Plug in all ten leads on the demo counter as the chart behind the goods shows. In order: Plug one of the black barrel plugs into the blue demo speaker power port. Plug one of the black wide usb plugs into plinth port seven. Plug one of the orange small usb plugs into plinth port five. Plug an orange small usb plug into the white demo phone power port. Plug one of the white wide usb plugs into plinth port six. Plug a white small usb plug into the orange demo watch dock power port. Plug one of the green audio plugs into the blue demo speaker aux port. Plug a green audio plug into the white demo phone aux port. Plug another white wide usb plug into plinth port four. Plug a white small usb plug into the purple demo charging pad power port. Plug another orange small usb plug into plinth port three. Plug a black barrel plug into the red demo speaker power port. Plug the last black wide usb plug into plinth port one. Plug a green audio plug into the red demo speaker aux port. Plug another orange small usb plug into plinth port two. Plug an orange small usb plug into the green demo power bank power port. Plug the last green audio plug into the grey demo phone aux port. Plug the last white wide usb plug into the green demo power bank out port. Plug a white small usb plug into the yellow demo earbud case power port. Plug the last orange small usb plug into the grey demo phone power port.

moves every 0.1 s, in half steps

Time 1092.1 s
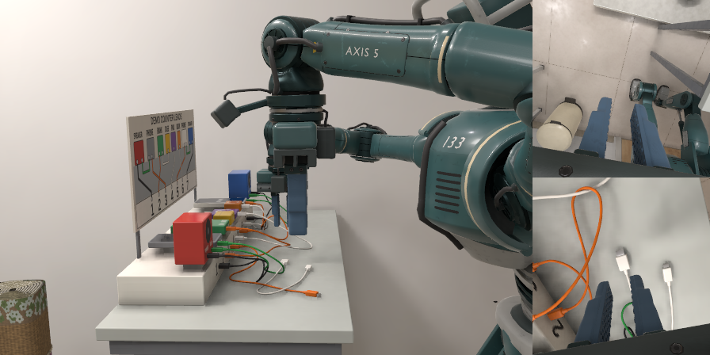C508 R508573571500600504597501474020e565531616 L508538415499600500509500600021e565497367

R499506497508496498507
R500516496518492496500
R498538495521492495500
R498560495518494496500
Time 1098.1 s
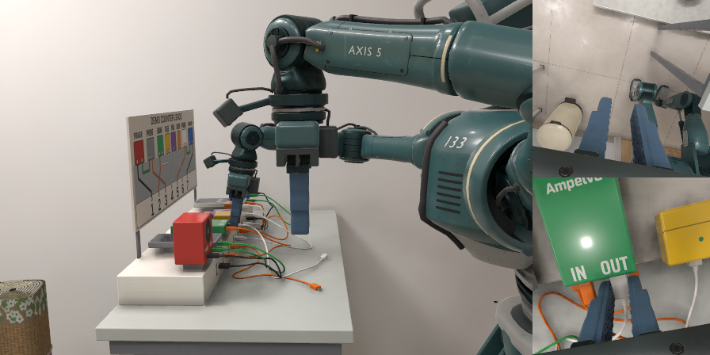C508 R478574582483598501510501600016e555531611 L509537415499600500509500600021e565497367

hold
hold
hold
hold
hold
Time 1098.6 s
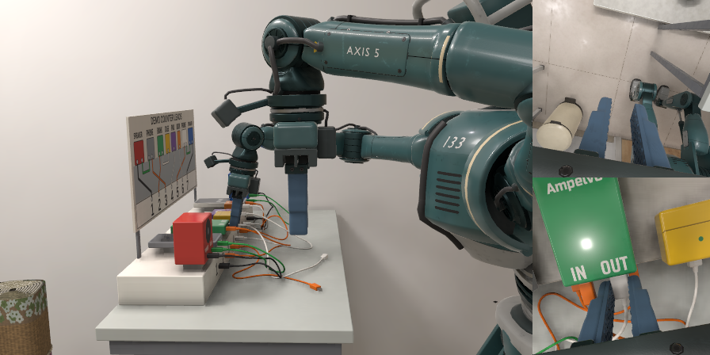C508 R478574582481598501510501600016e556531611 L508538415499600500509500600021e565497367

R498500499500500504500
R500500500
hold
hold
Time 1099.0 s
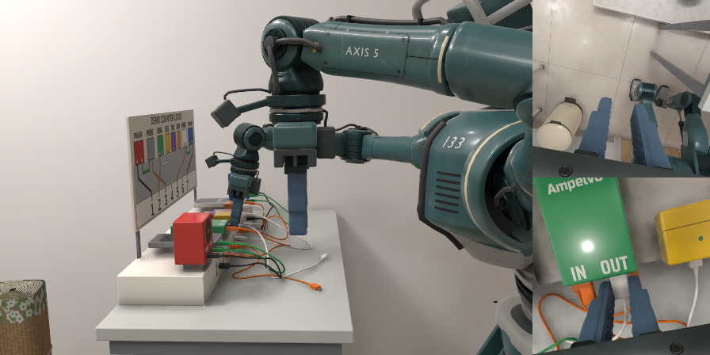C508 R478574582480598501510501600016e557531612 L508538415499600500509500600021e565497367

R500500500500500500515
R500500500500500500507
hold
hold
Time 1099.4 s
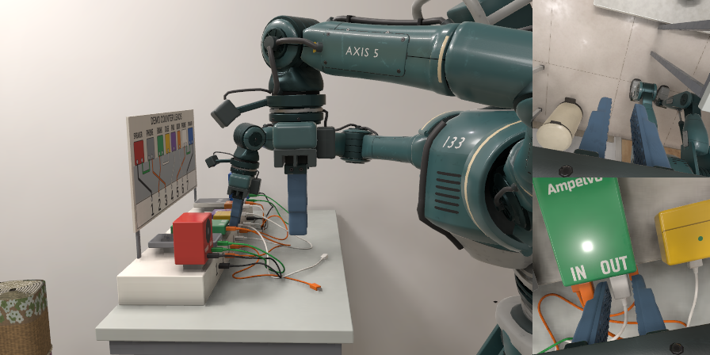C508 R478574582480598501510501600023e557531612 L508538415499600500509500600021e565497367

R503494499
R504486500
R504470500500502500500
R507450499500504500500
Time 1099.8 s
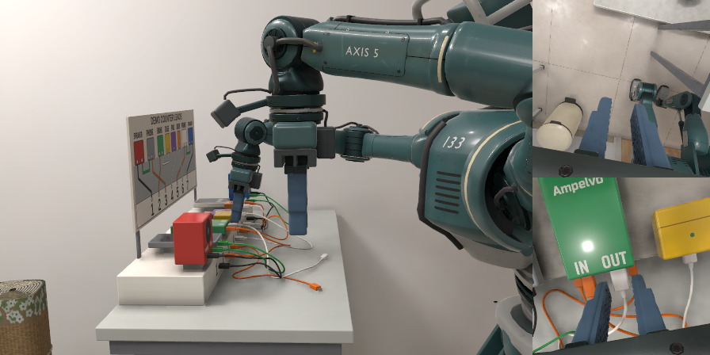C508 R479570582480598501511501599023e557530612 L508538415499600500509500600021e565497367

R520438497499518497500
R538438498500538496500
R552452496498556495500
R562474495497566494500
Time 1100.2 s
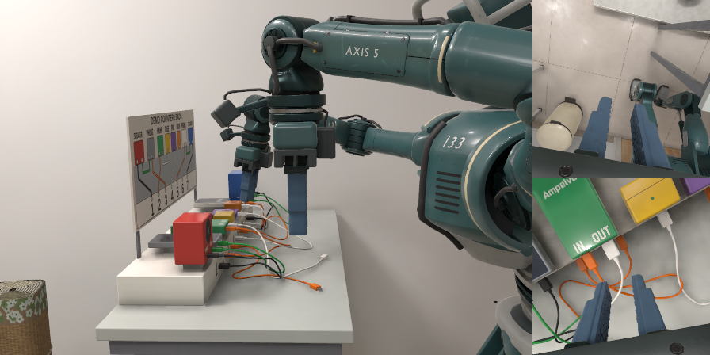C508 R488558581484598506542501591023e559526613 L508538415499600500509500600021e565497367

R566490495497570494500e523488512
R569498494497572494500
R570502493496574495500
R568502492494572494500
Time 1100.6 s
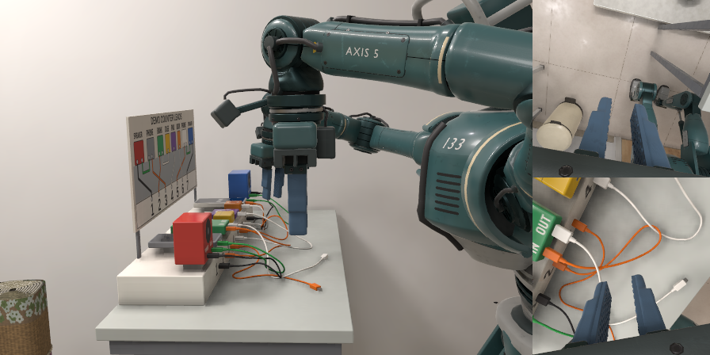C508 R504557580492599510583501556023e565525616 L508538415499600500509500600021e565498367

R568502492494572494500
R568500492493572496500
R567500491492574498500
R567500491492574498500
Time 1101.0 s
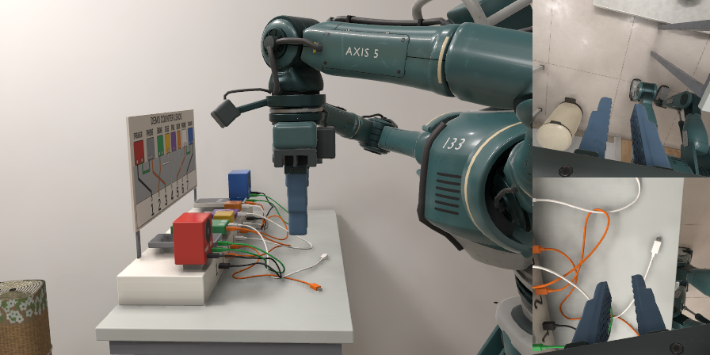C508 R518557578499600507600501504023e572526620 L508538415499600500509500600021e565498367

R562502490494568499500
R555502491495562502500e544498515
R542500493495548502500e537498511
R530500496496532500500e526500507
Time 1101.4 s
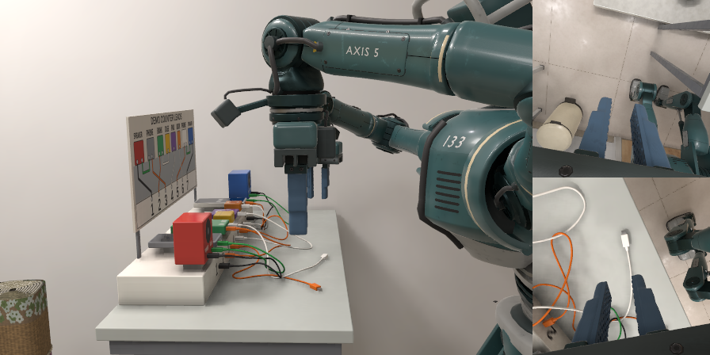C508 R529558576500600503593501463023e581526622 L508538415499600500509500600021e565497367

R515500497498516499500e511498501
R504500500500506500500
R500500500
hold
hold
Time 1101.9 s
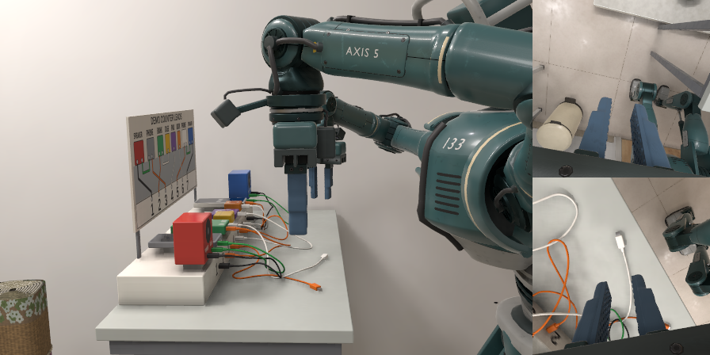C508 R531558576500600502591501459023e583526623 L508538415499600500509500600021e565498367

R502518501501498498500
R503538504505498496500
R502558508509498496500
R502574508512498495500
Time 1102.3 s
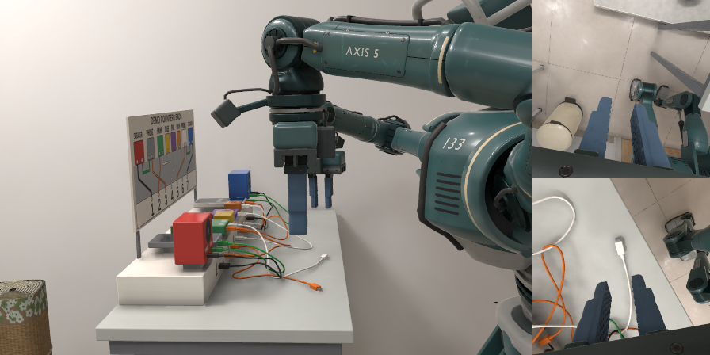C508 R531565577502600506592500460023e583528623 L508538415499600500509500600021e565498367

R504582509512498495500
R504580509512496495500
R504576509512496495500
R503572506509498496500
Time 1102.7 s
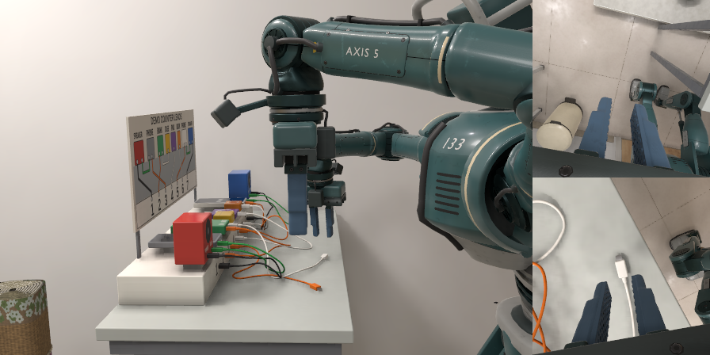C508 R532583579507599515592500462023e581532623 L508538415499600500509500600021e565498367

R501562503505500498500
R501548503
R499530502
R500518500
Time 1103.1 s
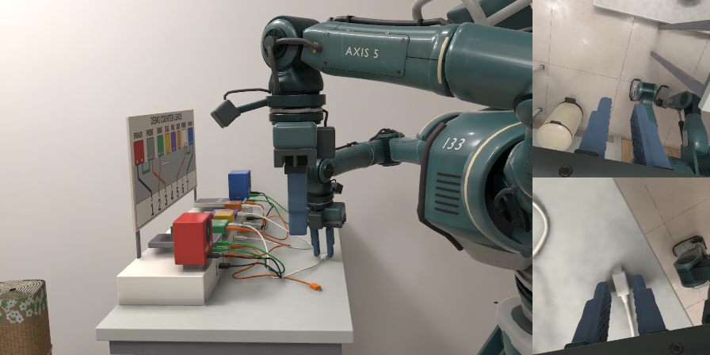C508 R532594579508598518592500462023e581535622 L508538415499600500509500600021e565498367

hold
R500502500
hold
hold
R500500500500500500477
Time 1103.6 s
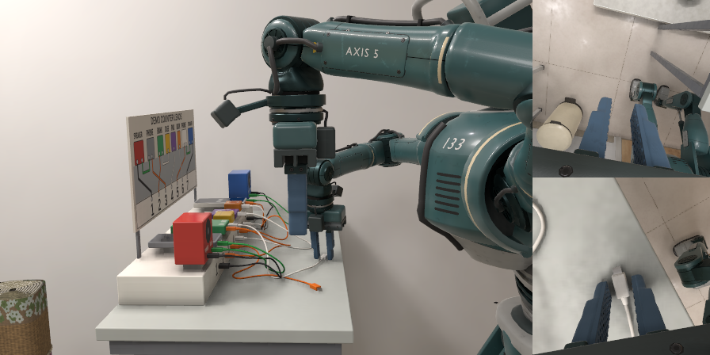C508 R532595579507598518592500462023e581535622 L508538415499600500509500600021e565498367

hold
hold
hold
hold
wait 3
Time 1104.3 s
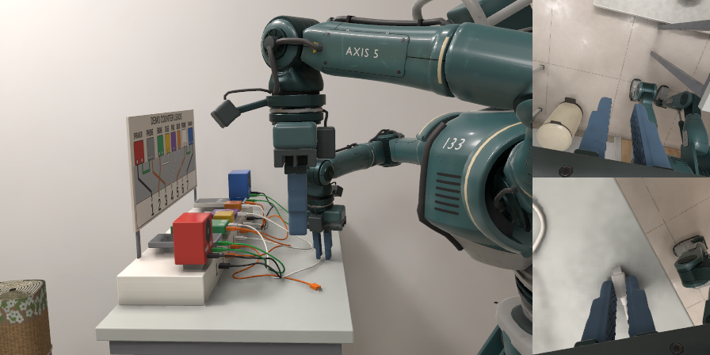C508 R532595579507598518592500462012e581535622 L508538415499600500509500600021e565498367

R500484500
R496468503500494500500
R486458513502476501500
R474456522500458500500
